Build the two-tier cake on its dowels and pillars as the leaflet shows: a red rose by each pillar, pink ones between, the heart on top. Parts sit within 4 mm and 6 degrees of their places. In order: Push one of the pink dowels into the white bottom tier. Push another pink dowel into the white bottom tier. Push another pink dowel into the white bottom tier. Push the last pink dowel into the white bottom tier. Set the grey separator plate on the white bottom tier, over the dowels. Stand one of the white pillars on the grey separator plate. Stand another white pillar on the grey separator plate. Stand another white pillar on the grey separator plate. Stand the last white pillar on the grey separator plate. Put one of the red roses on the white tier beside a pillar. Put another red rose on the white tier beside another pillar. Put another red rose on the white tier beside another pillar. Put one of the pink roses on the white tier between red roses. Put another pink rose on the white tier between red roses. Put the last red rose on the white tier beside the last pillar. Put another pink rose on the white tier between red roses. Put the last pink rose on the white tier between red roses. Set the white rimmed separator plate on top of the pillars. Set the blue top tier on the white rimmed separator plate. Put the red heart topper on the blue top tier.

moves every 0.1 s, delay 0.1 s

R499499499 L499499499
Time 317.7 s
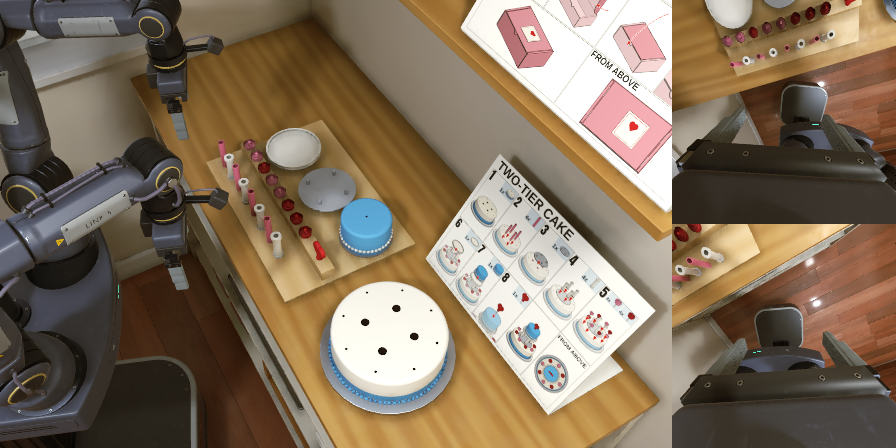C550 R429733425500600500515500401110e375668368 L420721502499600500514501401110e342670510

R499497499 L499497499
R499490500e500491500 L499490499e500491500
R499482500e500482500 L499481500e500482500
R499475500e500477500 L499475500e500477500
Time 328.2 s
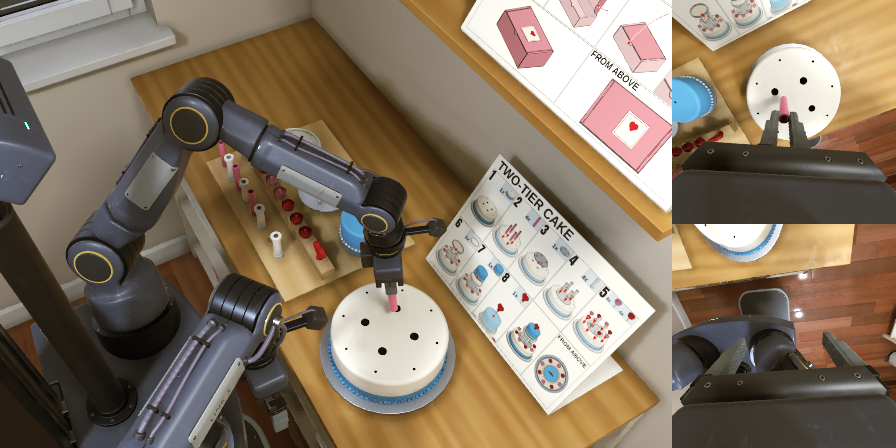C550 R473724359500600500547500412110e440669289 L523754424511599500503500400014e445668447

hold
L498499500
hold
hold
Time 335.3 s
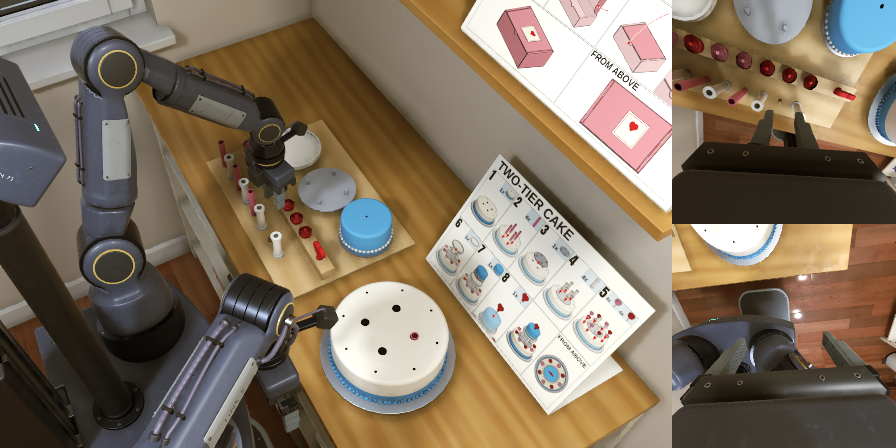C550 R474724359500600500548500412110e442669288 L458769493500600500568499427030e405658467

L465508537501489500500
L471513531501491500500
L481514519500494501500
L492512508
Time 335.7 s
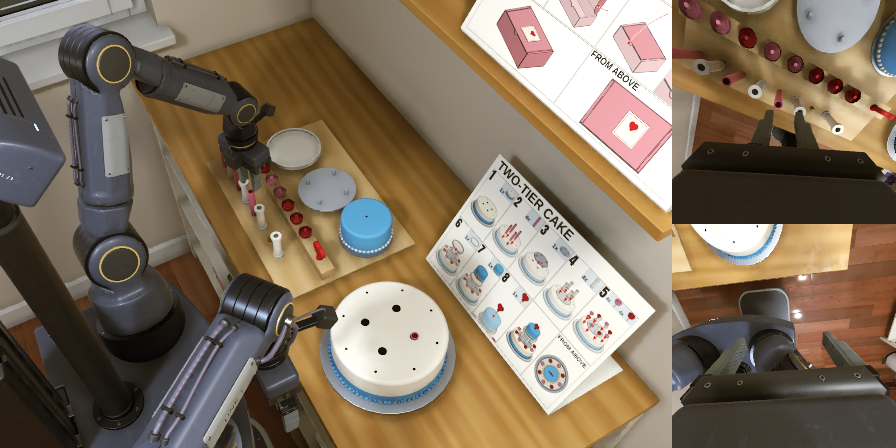C550 R474724359500600500548500412110e442669288 L446774505500600500577499436030e403660470

L497508502
hold
hold
hold
hold
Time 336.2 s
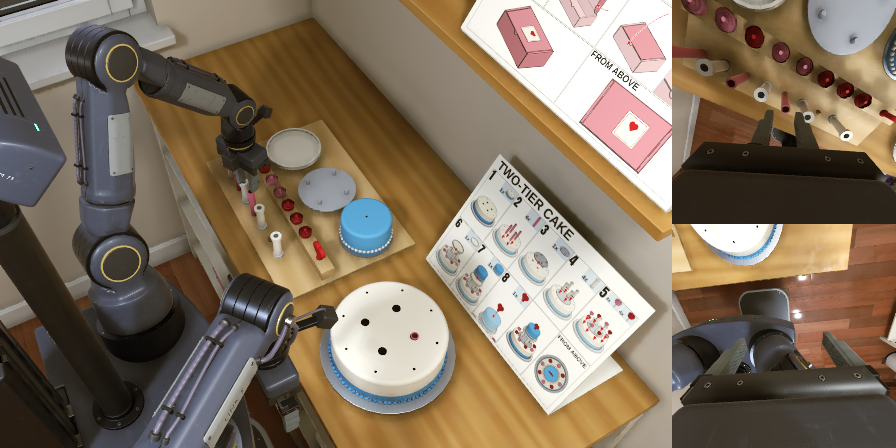C550 R474724359500600500548500412110e442669288 L445776506500600500577500436030e404660471

hold
L501499499
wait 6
L500503499
L501507499
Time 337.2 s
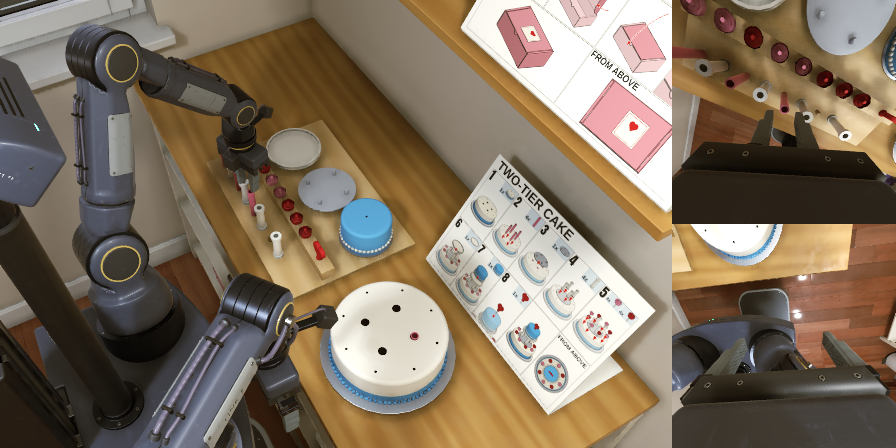C550 R474724359500600500548500412110e442669288 L445776506500600500577500436030e405661471

L501512500
L501513501501500499500
L500511500
L499508499
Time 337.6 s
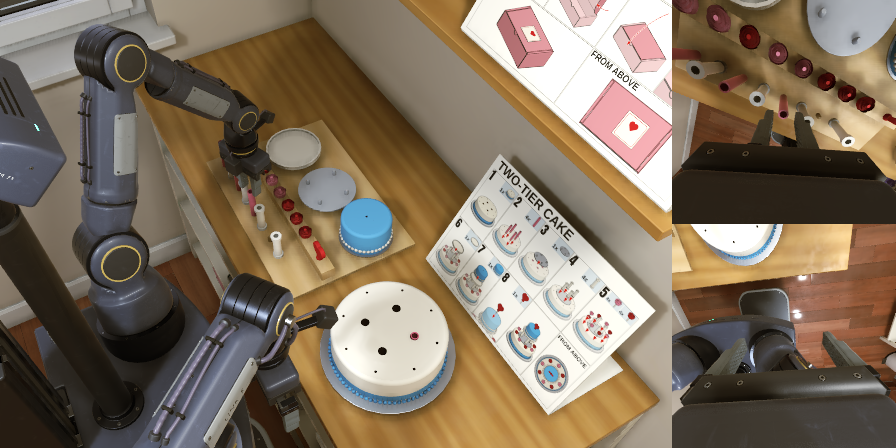C550 R474724359500600500548500412110e442669288 L446781506500600500577500436030e408662473

L499504499
hold
hold
L499499500500500500470
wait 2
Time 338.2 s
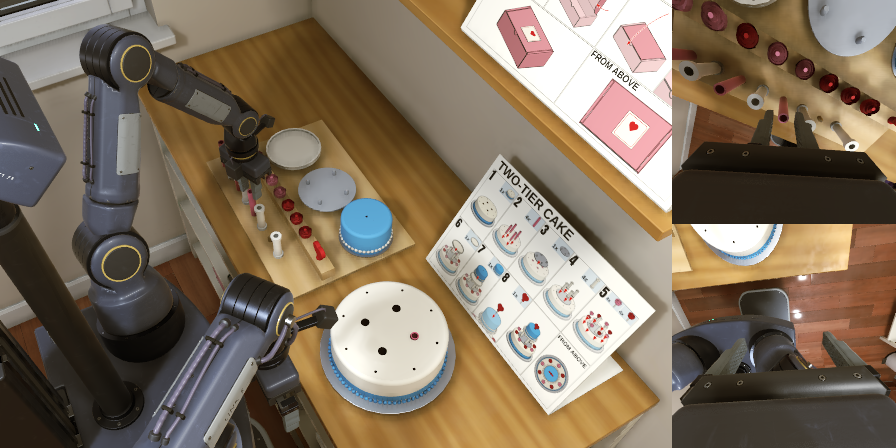C550 R474724359500600500548500412110e442669288 L446783506500600500577500436030e408663474

hold
hold
hold
L500499499
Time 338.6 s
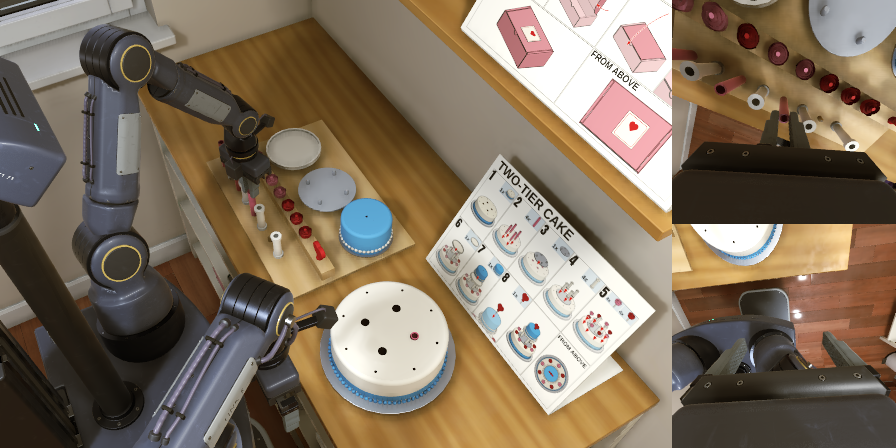C550 R474724359500600500548500412110e442669288 L446783506500600500577500436014e408663474

L500493499
L499484499
L499474499
L501466498
